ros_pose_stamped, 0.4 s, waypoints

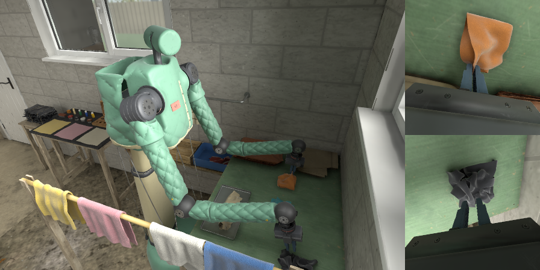R 819 -302 938, 24 -4 -97, 97 0 24, 18. L 769 306 872, -4 0 -100, -100 1 4, 4. Base. Camera 769 -1052 1974, -36 77 -53, 92 39 -6
right_pose: {position: {x: 0.8191, y: -0.3017, z: 0.9376}, orientation: {x: 0.702, y: 0.701, z: 0.073, w: 0.100}}
right_gripper: {position: 0.0179}
left_pose: {position: {x: 0.7691, y: 0.3061, z: 0.8716}, orientation: {x: 0.704, y: -0.710, z: -0.016, w: 0.015}}
left_gripper: {position: 0.0044}
base: {forward: 0.0000, left: 0.0000, turn_left: 0.000}

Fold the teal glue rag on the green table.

right_pose: {position: {x: 0.8191, y: -0.3022, z: 0.9374}, orientation: {x: 0.702, y: 0.701, z: 0.073, w: 0.099}}
left_pose: {position: {x: 0.7946, y: 0.3149, z: 0.8386}, orientation: {x: 0.702, y: -0.709, z: -0.042, w: 0.041}}
left_gripper: {position: 0.0041}
base: {forward: 0.0003, left: 0.0001, turn_left: 0.000}
